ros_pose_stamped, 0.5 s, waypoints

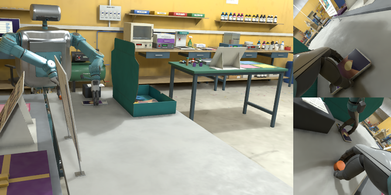R 496 -34 16, 0 0 -100, 94 35 0, 33, tips 15 22 125, 21 69 126, 4 70 125. L 689 113 16, 0 0 -100, -95 31 0, 75, tips 15 -2 124, 21 -92 125, 4 -92 125. Base. Camera 2351 -700 568, -77 57 -27, 58 81 5
right_pose: {position: {x: 0.4962, y: -0.0341, z: 0.0161}, orientation: {x: -0.570, y: -0.822, z: 0.000, w: 0.001}}
right_gripper: {position: 0.0326}
right_thumb: {thumb_x: 0.0153, thumb_y: 0.0219, thumb_z: 0.1246}
right_index: {index_x: 0.0210, index_y: 0.0690, index_z: 0.1256}
right_middle: {middle_x: 0.0042, middle_y: 0.0700, middle_z: 0.1254}
left_pose: {position: {x: 0.6887, y: 0.1125, z: 0.0157}, orientation: {x: -0.586, y: 0.810, z: 0.001, w: 0.002}}
left_gripper: {position: 0.0752}
left_thumb: {thumb_x: 0.0152, thumb_y: -0.0020, thumb_z: 0.1240}
left_index: {index_x: 0.0209, index_y: -0.0921, index_z: 0.1251}
left_middle: {middle_x: 0.0041, middle_y: -0.0924, middle_z: 0.1255}
base: {forward: 0.0000, left: 0.0000, turn_left: 0.000}

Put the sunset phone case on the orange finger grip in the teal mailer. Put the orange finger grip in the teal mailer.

right_pose: {position: {x: 0.4962, y: -0.0341, z: 0.0162}, orientation: {x: -0.570, y: -0.822, z: 0.001, w: 0.001}}
right_gripper: {position: 0.0137}
right_thumb: {thumb_x: 0.0152, thumb_y: 0.0277, thumb_z: 0.1238}
right_index: {index_x: 0.0212, index_y: 0.0618, index_z: 0.1251}
right_middle: {middle_x: 0.0042, middle_y: 0.0650, middle_z: 0.1246}
left_pose: {position: {x: 0.6887, y: 0.1124, z: 0.0158}, orientation: {x: -0.586, y: 0.810, z: 0.001, w: 0.002}}
left_gripper: {position: 0.0586}
left_thumb: {thumb_x: 0.0152, thumb_y: -0.0181, thumb_z: 0.1240}
left_index: {index_x: 0.0209, index_y: -0.0820, index_z: 0.1252}
left_middle: {middle_x: 0.0041, middle_y: -0.0878, middle_z: 0.1250}
base: {forward: 0.0000, left: 0.0002, turn_left: 0.000}
